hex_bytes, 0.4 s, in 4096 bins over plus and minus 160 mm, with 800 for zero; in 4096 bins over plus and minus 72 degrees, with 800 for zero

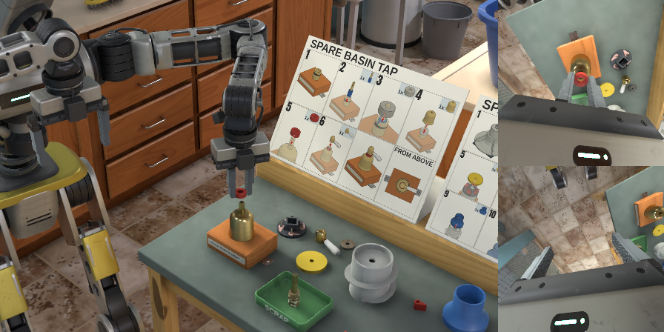R -314 711 1146, 0 100 0, 82 0 57, 110. L -19 901 1288, 0 100 0, 95 0 30, 25. Base. Camera 1052, 0 55 84, 100 0 0

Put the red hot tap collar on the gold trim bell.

8008008008008008000007C98038487F4801818FF4800800800
